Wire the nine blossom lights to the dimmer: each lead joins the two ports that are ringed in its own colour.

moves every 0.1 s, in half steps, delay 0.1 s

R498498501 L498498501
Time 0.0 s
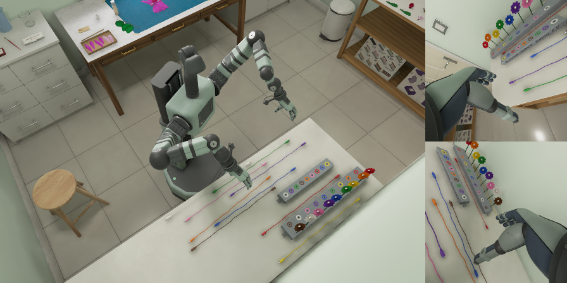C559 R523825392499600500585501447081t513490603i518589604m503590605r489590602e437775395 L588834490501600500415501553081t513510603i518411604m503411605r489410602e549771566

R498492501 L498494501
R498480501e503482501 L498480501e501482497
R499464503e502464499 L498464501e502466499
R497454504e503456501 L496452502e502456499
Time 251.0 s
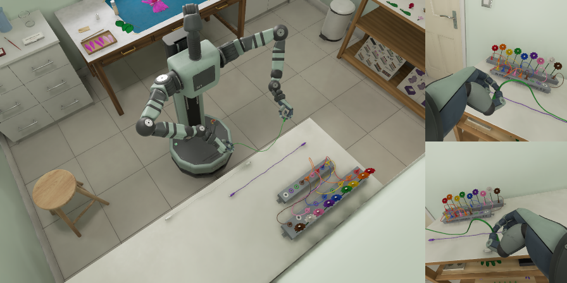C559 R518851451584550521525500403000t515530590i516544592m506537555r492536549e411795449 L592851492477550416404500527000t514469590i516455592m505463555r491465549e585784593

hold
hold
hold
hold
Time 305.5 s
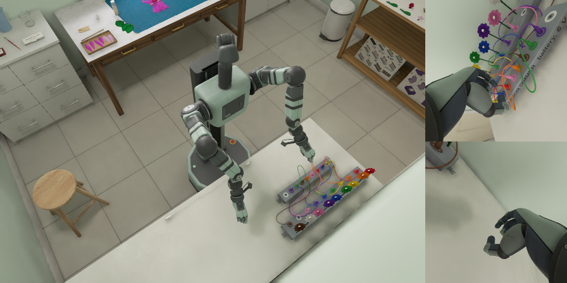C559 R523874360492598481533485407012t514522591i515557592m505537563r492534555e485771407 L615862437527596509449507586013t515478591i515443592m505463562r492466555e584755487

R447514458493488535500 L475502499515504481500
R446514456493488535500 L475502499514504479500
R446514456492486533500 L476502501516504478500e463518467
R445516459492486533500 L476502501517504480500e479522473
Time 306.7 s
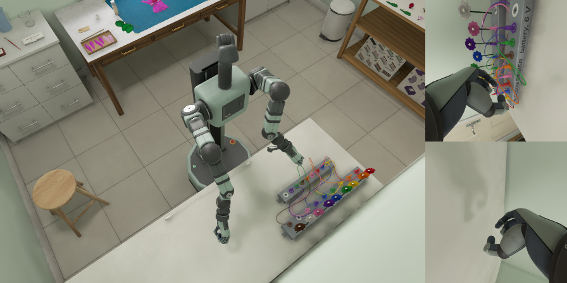C559 R495881337447577463558500418012t514522591i515557592m505537563r492534555e489781404 L605863436557577528456500590013t515478591i515443592m505463562r492466555e567763472

R501498502
hold
L502500504
L505500504
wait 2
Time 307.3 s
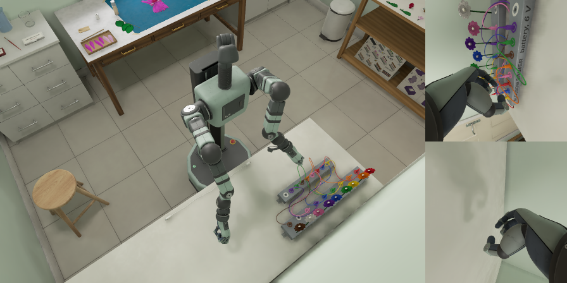C559 R495881337448577463558500418012t514522591i515557592m505537563r492534555e489781404 L606863436557577528456500590013t515478591i515443592m505463562r492466555e567763472

hold
B498499500
B492495500
B483488500
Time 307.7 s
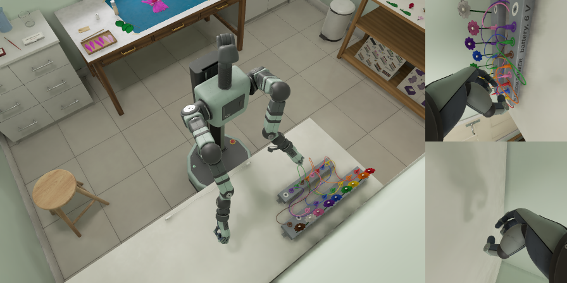C559 R495881337447577463558500418012t514522591i515557592m505537563r492534555e489781404 L605863437557578528456499590013t515478591i515443592m505463562r492466555e567763472

B473481500
L491494505499500498500 B464476500
B457472500
B452468500
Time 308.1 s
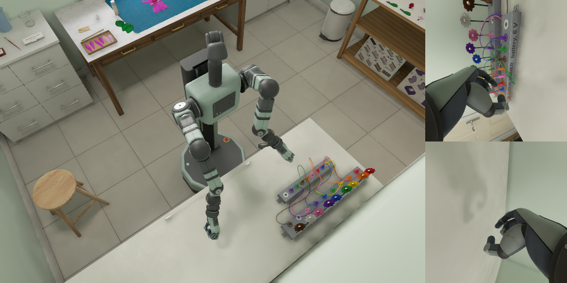C559 R480881343447577463558500418012t514522591i515557592m505537563r492534555e477781409 L591863443557578528456500590013t515478591i515443592m505463562r492466555e554763477

B449466501
B447465501
B447464500
B449465500
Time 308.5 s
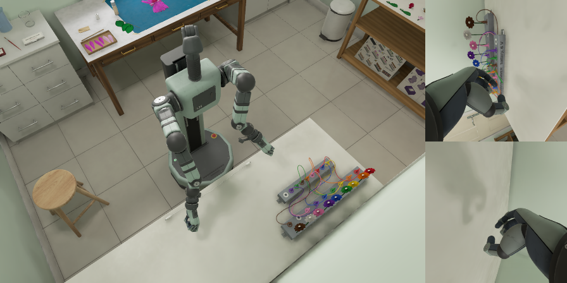C559 R455881353448577463558500418012t514522591i515557592m505537563r492534555e452781419 L565863453557577528456500590013t515478591i515443592m505463562r492466555e529763487

B452468500
B457472500
B464476500
B472481500
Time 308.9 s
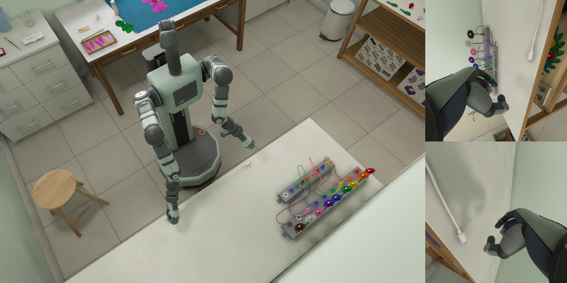C559 R431881362448577463558500418012t514522591i515557592m505537563r492534555e428781428 L541863462557577528456500590013t515478591i515443592m505463562r492466555e505763496

B481487500
B491494500
hold
hold
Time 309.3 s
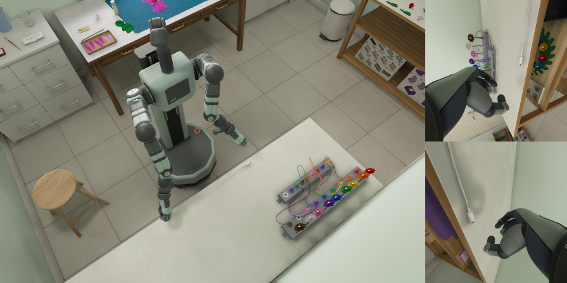C559 R423881365448577463558500418012t514522591i515557592m505537563r492534555e418781432 L533863465557577528456500590013t515478591i515443592m505463562r492466555e495764500

hold
hold
hold
hold
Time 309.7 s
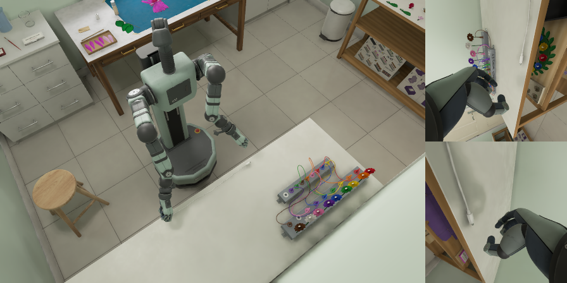C559 R424881365448577463558500418012t514522591i515557592m505537563r492534555e418781432 L534863465557577528456500590013t515478591i515443592m505463562r492466555e495763500

hold
hold
hold
L501500502
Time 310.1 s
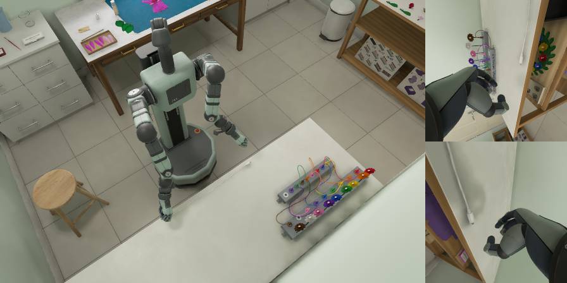C559 R424881365448577463558500418012t514522591i515557592m505537563r492534555e418781432 L534863465557577528456500590013t515478591i515443592m505463562r492466555e495763500

R499500503 L507512492e520518492
R501502502 L516526478e543538487
R503504501 L525542467e554556483
R503502501 L534552457e544566480
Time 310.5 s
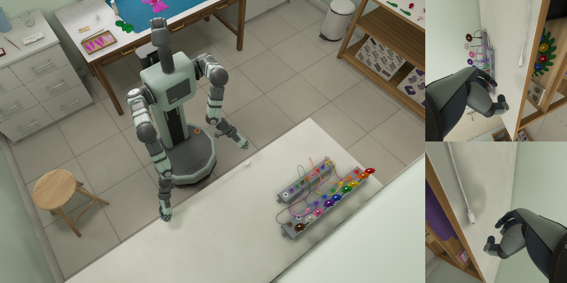C559 R424882365448577463558500418012t514522591i515557592m505537563r492534555e418782432 L536867461557577528456500590013t515478591i515443592m505463562r492466555e500767498

R501502502 L537556454e526570475
L532554454
R498502501 L525544462
R500502500 L518530475
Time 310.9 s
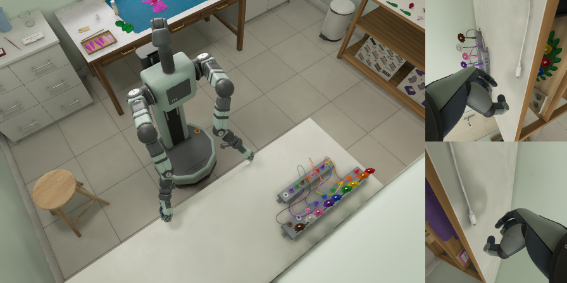C559 R424883365448577463558500418012t514522591i515557592m505537563r492534555e418782431 L544879450557577528456499590013t515478591i515443592m505463562r492466555e506781493

R501500502 L510514488
L504504498
hold
hold
